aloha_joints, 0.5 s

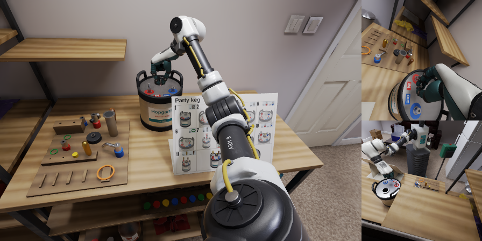R joints 52 61 73 72 -97 -31, 491 -584 255, 0 1 -100, 93 37 1, 2, tips 15 37 124, 24 55 126, 6 54 125, -10 41 61, -21 40 56. Torso joints 282. Base. Head -56 38. Camera 82 -78 609, 38 -65 -65, -83 -56 7
[0.910, 1.073, 1.279, 1.260, -1.689, -0.547, 0.03, 0.015, 0.037, 0.124, 0.024, 0.055, 0.126, 0.006, 0.054, 0.125, -0.010, 0.041, 0.061, -0.021, 0.040, 0.056, 0.282, 0.000, 0.000, 0.000, -0.979, 0.663]

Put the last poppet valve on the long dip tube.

[1.040, 1.077, 1.027, 1.184, -1.726, -0.766, 0.00, 0.016, 0.041, 0.123, 0.023, 0.052, 0.125, 0.006, 0.053, 0.124, -0.010, 0.040, 0.062, -0.021, 0.040, 0.056, 0.282, 0.000, 0.000, 0.000, -0.978, 0.663]
